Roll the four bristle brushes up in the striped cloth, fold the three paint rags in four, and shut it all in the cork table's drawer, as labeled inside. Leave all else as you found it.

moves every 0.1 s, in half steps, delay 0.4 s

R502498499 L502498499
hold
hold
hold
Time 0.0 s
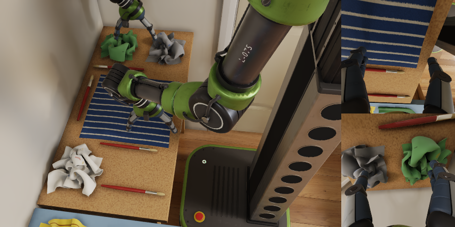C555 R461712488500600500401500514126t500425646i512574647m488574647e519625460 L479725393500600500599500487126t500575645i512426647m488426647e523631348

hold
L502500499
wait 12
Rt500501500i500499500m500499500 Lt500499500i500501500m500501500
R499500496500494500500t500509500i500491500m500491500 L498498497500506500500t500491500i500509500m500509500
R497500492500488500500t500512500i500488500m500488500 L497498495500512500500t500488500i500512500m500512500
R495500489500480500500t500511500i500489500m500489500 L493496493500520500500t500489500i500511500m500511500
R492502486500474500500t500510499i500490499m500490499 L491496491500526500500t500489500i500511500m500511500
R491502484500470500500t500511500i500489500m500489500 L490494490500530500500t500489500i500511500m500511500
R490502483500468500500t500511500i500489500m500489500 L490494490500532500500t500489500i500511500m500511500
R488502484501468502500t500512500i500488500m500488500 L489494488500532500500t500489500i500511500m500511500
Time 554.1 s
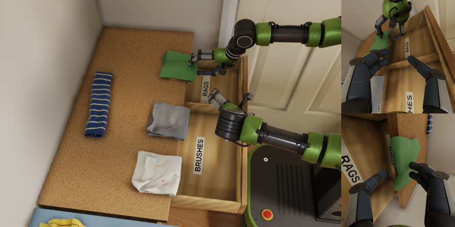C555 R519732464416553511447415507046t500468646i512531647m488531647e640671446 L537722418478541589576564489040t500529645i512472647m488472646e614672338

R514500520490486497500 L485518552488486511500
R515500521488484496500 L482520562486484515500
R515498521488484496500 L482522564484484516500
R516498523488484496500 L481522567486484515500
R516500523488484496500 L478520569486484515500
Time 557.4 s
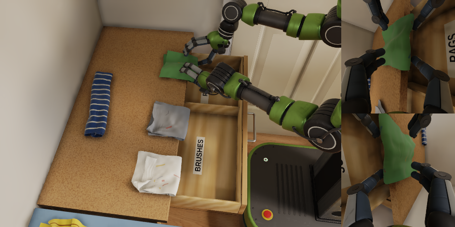C555 R514730475417550477447416507056t500463646i512536647m488536647e626672448 L511730453443542571553584492055t500537645i512465647m488465646e593669356

R503496498t500504500i500496500m500496500 L503494498t500496500i500504500m500504500
R508492497t500505500i500495500m500495500 L506492498t500495500i500505500m500505500
R510490497t500505500i500495500m500495500 L509490499i500505500
R510490497t500505500i500495500m500495500 L510488497t500495500i500505500m500505500
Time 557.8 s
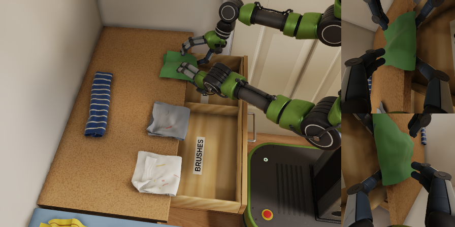C555 R512730475417550477447416507056t500463646i512536647m488536647e624672449 L509730453443542570552585492055t500537645i512464647m488465646e591668357

R509490499t500505500i500495500m500495500 L510488497t500495500i500505500m500505500
R508490497t500505500i500495500m500495500 L508490497t500495500i500505500m500505500
R506490498t500505500i500495500m500495500 L506492498t500495500i500505500m500505500
R503492498t500505500i500495500m500495500 L503494498t500495500i500505500m500505500
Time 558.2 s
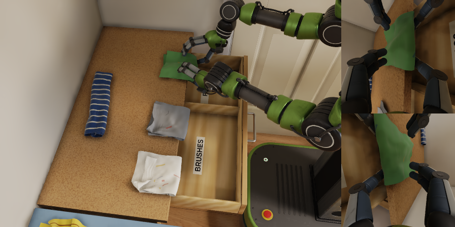C555 R513729475417550477447416507047t500468646i512531647m488531647e625672449 L510729453443542570552585492046t500532645i512469647m488469646e592668357

R500492500t500505500i500495500m500495500 L502494499t500495500i500505500m500505500
R497494500500500503500t500505500i500495500m500495500 L499494498t500495500i500505500m500505500
R497494500t500505500i500495500m500495500 L497494500t500495500i500505500m500505500
R497496500t500505500i500495500m500495500 Lt500495500i500505500m500505500
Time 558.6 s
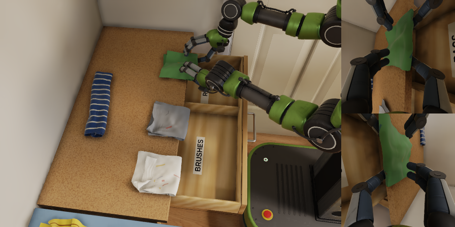C555 R514728475417550477447416507035t500474646i512526647m488526647e626672448 L511728453442542570552585492035t500526645i512474647m488475646e593669356

Rt500505500i500495500m500495500 Lt500495500i500505500m500505500
R497498500t500501500i500495500m500495500 L499500498t500495500i500505500m500505500
R499500498t500500499i500495500m500495500 L500502497t500495500i500505500m500505500
R499502498i500495500m500495500 L502504499t500495500i500505500m500505500
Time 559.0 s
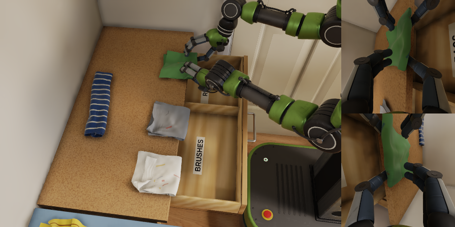C555 R513727475416550477448415508023t500479646i512519647m488519647e626672448 L510727453442542570552585492022t500520645i512481647m488481646e593669356

R502504499i500495500m500495500 L504506499t500495500i500505500m500505500
R503506498i500495500m500495500 L506506498t500495500i500505500m500505500
R504506499i500494500m500495500 L506506498t500495500i500505500m500505500
R506506498i500494500m500495500 L506506498t500495500i500506500m500505500
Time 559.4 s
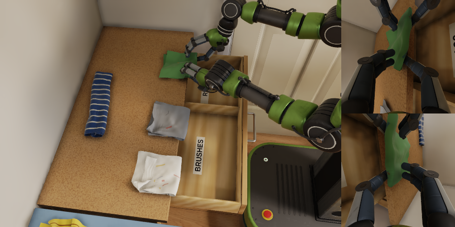C555 R513728475416550477448415508017t500479645i512514647m488514647e626672448 L510728453442542570552585492010t500514645i512486647m488487647e593669356

Ri500494500m500495500 Lt500495500i500506500m500505500
Ri500494500m500495500 Lt500494500i500506500m500506500
Ri500494500m500494500 Lt500498499i500508499m500507499
Ri500498499m500497499 Lm500508498
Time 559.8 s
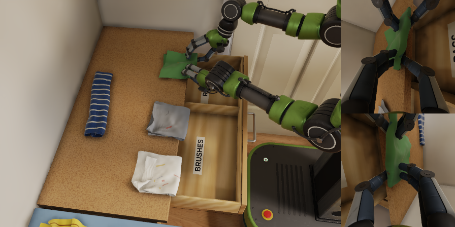C555 R514729475416549477448415508011t500480645i512508647m488508647e626672448 L511729453443542570552585492001t500509646i512491647m488491647e593669356

Rt500508498i500494497m500494497 Lt500488494i500510495m500510495
Rt500516494i500489494m500489494 Lt500481491i500514493m500514493
Rt500521491i500485492m500486492 Lt500480491
Lt500484494i500511495m500510495
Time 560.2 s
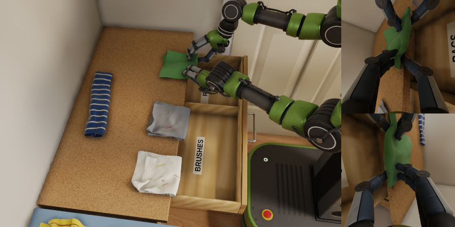C555 R514729475416549477448415508006t500480645i512502647m488503647e626672448 L511729453442542570552585492000t500510647i512494649m488493648e593669356

hold
Lm500511495
Lt500485493
Lt500484493i500513494m500512495
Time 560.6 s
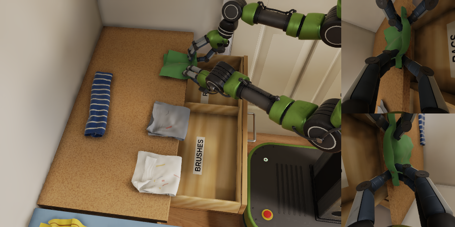C555 R514729475416549477448415508000t500484644i512499645m488501645e626672448 L511729453443542570552585492000t500509647i512494648m488492648e593669356

Lm500513495
Lt500484492m500513494
Lt500483492i500514494
Lm500514494
R502494499500500497500 L500492497499500498500t500482491i500514493
R502486499 L500484497498498497500i500515493
R500470500500500493500 L500470497498496494500m500515493
R500456503499500491500 L500458497496494491500t500481491
R500444503499500488500 L500446497495492489500i500516493
R502440503498500487500 L502440496494492487500t500480490i500516492m500516493
R504440502497500485500 L505438497492492486500
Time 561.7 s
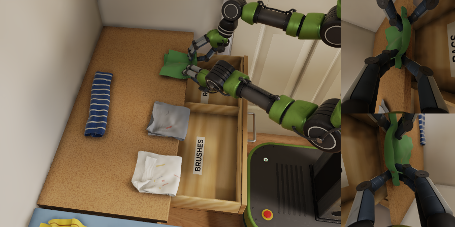C555 R514728475417550477447416507000t500484644i512500645m488500645e626672448 L511728453443543570553584492000t500509647i512493648m488492648e593669356

R510440503497500485500 L509438496491492487500i500517492m500516492
R514440502497498485500 L514440495491492487500t500478488i500518491m500518491
R520442501498498487500 L519442496491490487500t500476486i500520490m500519490
R527444500498498487500 L525444494491490487500t500475486m500520490
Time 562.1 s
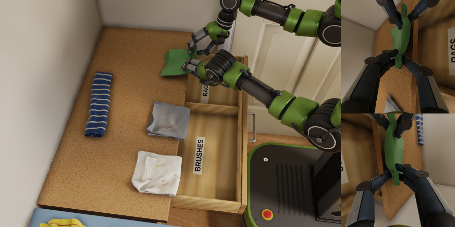C555 R514720476420556476441419508000t500484644i512500646m488500645e625672449 L511720453443549566559580492000t500509647i512493648m488492648e593669356

R534452500498498487500 L533450494491492487500
R543462499498498487500 L540462491492494489500
R551480496497500490500 L549480490496496491500
R553500495499500491500 L551500489497498492500
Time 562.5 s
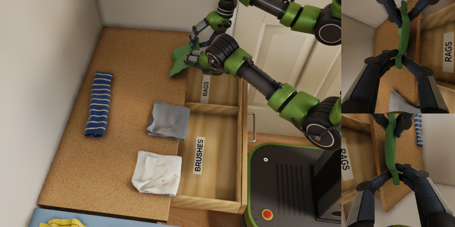C555 R517710476426562475434425509000t500484644i512500646m488500645e622672450 L514710453444557560566574491000t500509647i512493648m488493648e593668358

R547520494 L545520488
R537530496 L535532490
R525534497 L521534492
R514528500 L513530494
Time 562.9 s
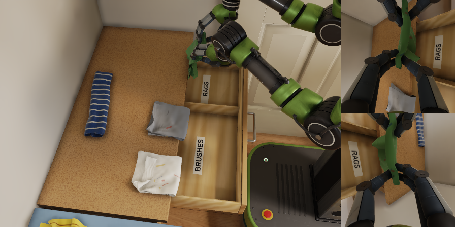C555 R523706475430566474430429510000t500484644i512500646m488500645e623672450 L520705452446562557570571490000t500509647i512493648m488493648e594669358

hold
hold
hold
hold
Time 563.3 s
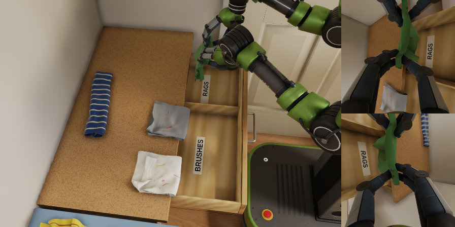C555 R528710474431567473429430510000t500484644i512500646m488500645e627672447 L525710451447563557571569490000t500509647i512493648m488493648e597670355

hold
hold
hold
hold
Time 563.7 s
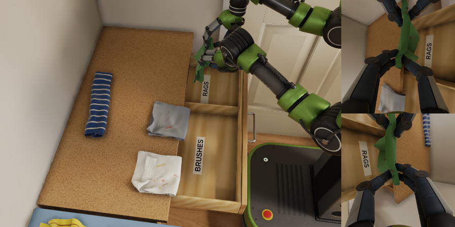C555 R528712474431567473429431510000t500484644i512500646m488500645e628672447 L526711451447563557571569490000t500509647i512493648m488493648e597670355

hold
hold
hold
hold
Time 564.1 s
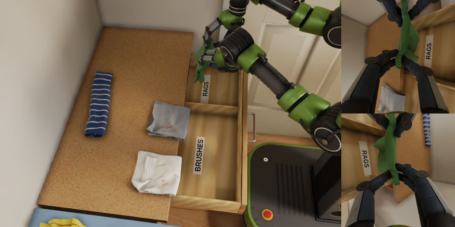C555 R528712474431567473429431510000t500484644i512500646m488500645e628672447 L526711451447563557571569490000t500509647i512493648m488493648e597670355

hold
hold
R501506502 L498506497
R498512501 L495512496
R493522500500500503500 L490522497500500503500
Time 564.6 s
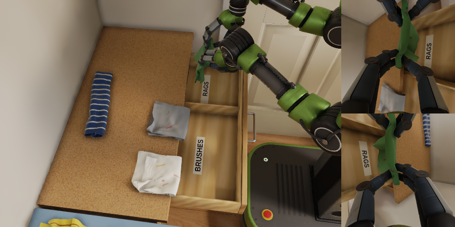C555 R528712474431567473429431510000t500484644i512500646m488500645e628672447 L526711451447563557571569490000t500509647i512493648m488493648e597670355

R490528500501498504500 L489530498501500504500
R487532499499498506500 L486534500
R486536498 L486536500501500504500
R484536499499498506500 L484536499501500504500
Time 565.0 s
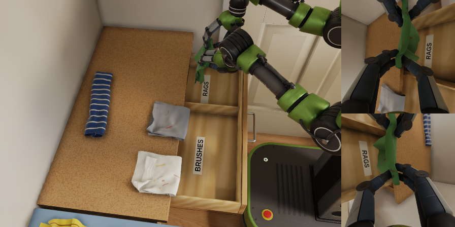C555 R528713474431567473429431510000t500484644i512500646m488500645e628672447 L525712451447563557571569490000t500509647i512493648m488493648e597670355

R484536499 L484538499501498504500
R486536500501500504500 L483536500501498504500
R484534502501500504500 L483534500502500506500
R484534502502500506500 L483534500
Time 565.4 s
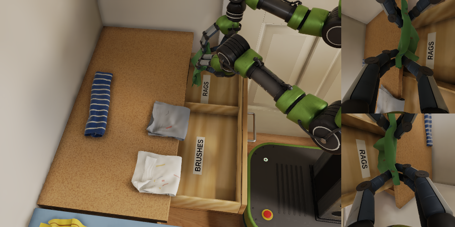C555 R526718474429565472430429510000t500484644i512500646m488500645e627672447 L523718452446562557570571490000t500509647i512494648m488493648e596670356

R486534500 L486534500501500504500
R490536500 L490536500
R494536499 L496536498
R502536499500500497500 L502538499500500500500
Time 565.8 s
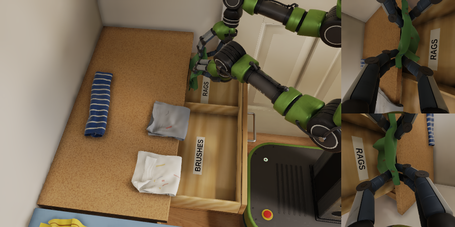C555 R523724474428563472432427510000t500484644i512500646m488500645e626672448 L520724452444560557568573490000t500509647i512494648m488493648e595669357

R508536497 L508536497500500497500
R515534497500500493500 L515534497498500494500
R519532496499500491500 L519532496499500491500
R525528497499500488500 L524528495499500488500
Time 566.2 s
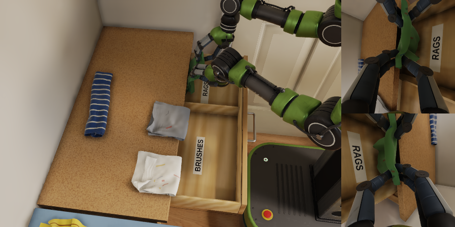C555 R521731475427562472433426510000t500484644i512500646m488500645e624672449 L518731452443559557567574491000t500509647i512494648m488493648e594669358

R528526495498500487500 L527526493498500487500
R530524494498500484500 L530524494498500484500
R530524494497500482500 L530524494497500482500
R531522495497500482500 L530522494497500482500
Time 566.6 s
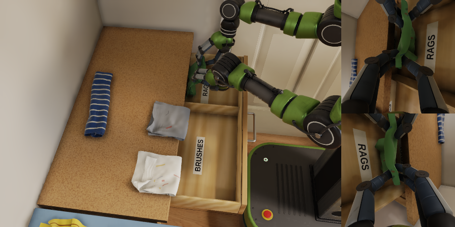C555 R523736474429565472431429510000t500484644i512500646m488500645e624672449 L520736452445561557569571490000t500509647i512494648m488493648e593668359

R531522495497500482500 L530522494497500482500
R531522495499500481500 L530522494498500480500i500520490
R531522495498500480500 L530524494498500480500
R528522495498500480500 L530522494498500480500
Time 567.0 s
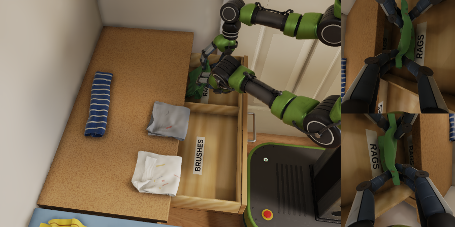C555 R528741473436571471424436511000t500484644i512500646m488500645e624672449 L525741451451567556576564489000t500509647i512494648m488493648e593668359

R528522495497500478500 L530522494498500480500
R528522495497500478500 L530522494497500478500
R531520495497500478500 L528520495497500478500
R531520495498500480500 L528520495497500478500
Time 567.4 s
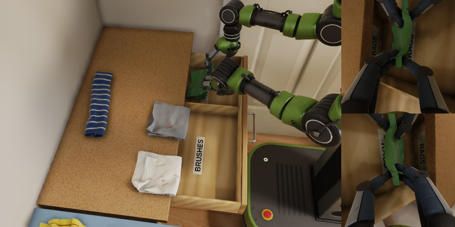C555 R533744473443576470418444512000t500484644i512500646m488500645e623672450 L529744451458572555582556489000t500509647i512494648m488493648e593668360

R529518496498500480500 L528518495498500480500
R524514495497500482500 L525516494497500482500
R519512496498498484500 L521512495498500487500
L512506496499500491500
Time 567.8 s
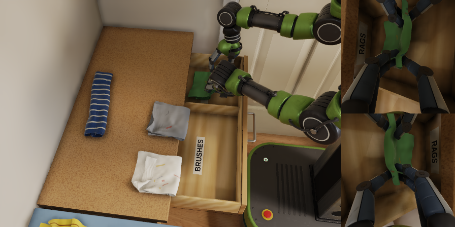C555 R537748472452582469412454513000t500484644i512500646m488500645e621672451 L534748450467578553588546488000t500509647i512494648m488493648e591667361

L508502497
hold
hold
hold
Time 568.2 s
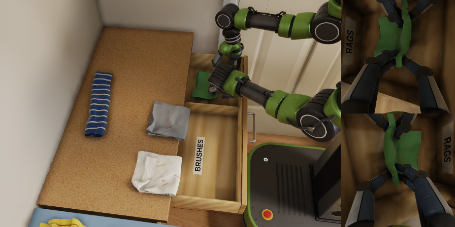C555 R541751472461586467408463513000t500484644i512500646m488500645e619672452 L538751449474581552592537487000t500509647i512494648m488493648e590667362

Rm500488494
R502498499t500512496i500494496m500495497 Lt500484490i500512493m500512493
Rt500502500i500510500m500510501 Lt500500496i500497497m500498497
Rt500494502i500520501m500520502 Lt500511499i500487499m500488499
Rt500492502i500521501m500520502 Lt500513500i500486500m500486500
Ri500515501 Lt500513501i500487501m500488501
Ri500507500m500506500 Lt500505500i500494500m500495500
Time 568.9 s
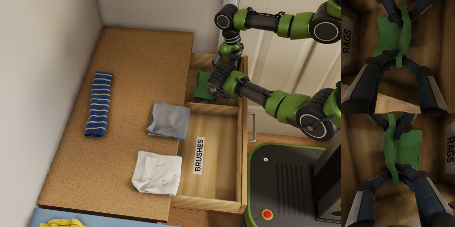C555 R541751472462587467407464513000t500484644i512500646m488500645e619672452 L539751449476582552593536487000t500509647i512494648m488493647e589667363

Ri500502500 Lt500501500i500498500m500499500
R502498499
Li500501500
R502496499 L502496499
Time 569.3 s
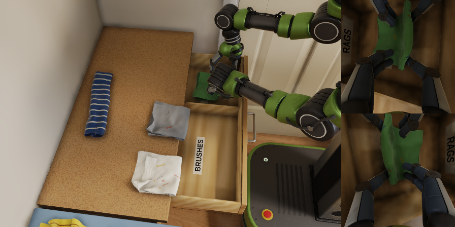C555 R542751472462587467407464513024t500479645i512520646m488519647e619672452 L539751449476582552593536487022t500520645i512481646m488481646e589667363

R502494499
R502492499 L502494499
R503490498 L502490499
R503488498 L503488498
R503486498 L503484498
R503482498 L503480498
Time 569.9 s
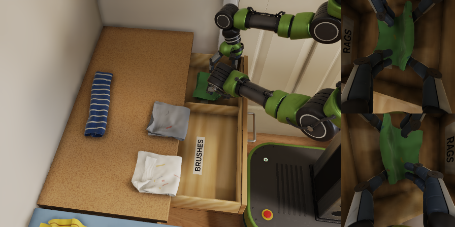C555 R542751472462587467407464513027t500478646i512521646m488521646e619672452 L539751449476582552593536487024t500522645i512480646m488480646e589667363

R503476498 L503476498
R506472498 L506474498
R506470498500500503500 L506470498501500502500
R504466499501500504500 L506466498501500504500
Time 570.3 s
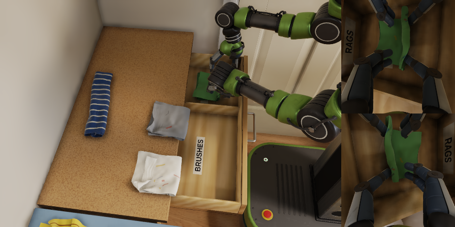C555 R542749472462587467407464513027t500478646i512521646m488521646e620672452 L539749449476582552593536487024t500522645i512480646m488480646e590667362

R503462498500500507500 L503462498500500507500
R503456498503500510500 L502458499503500510500
R500450497502500516500 L502450499503500515500
R499442498502500520500 L499442498504500519500
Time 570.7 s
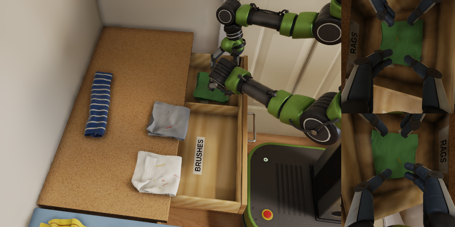C555 R542745472462586467408464513027t500478646i512521646m488521646e621672451 L540745449475582552592536487024t500521645i512480646m488480646e591668360

R494434499503500525500 L494434499503500525500
R493432500504500527500 L490432500504500527500
R493448500 L493448500502500520500
R494470499501500512500
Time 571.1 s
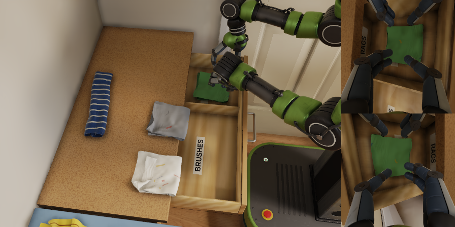C555 R542737471455583468411457512027t500478646i512521646m488521646e626672448 L540737449469579553589543488024t500521645i512480646m488480646e596669357

hold
L500496500501500502500
R502498499501500502500
hold
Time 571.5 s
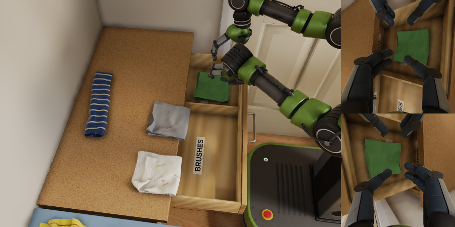C555 R541728472446578469416447512027t500478646i512521646m488521646e630672446 L538728449461574554584553488024t500521645i512480646m488480646e598670354

hold
hold
R494498482500500503500t500491500i500508500m500509500 L494498482501500504500t500509500i500491500m500491500
R488498462502500506500t500485500i500515500m500515500 L488496462502502506500t500516500i500484500m500484500
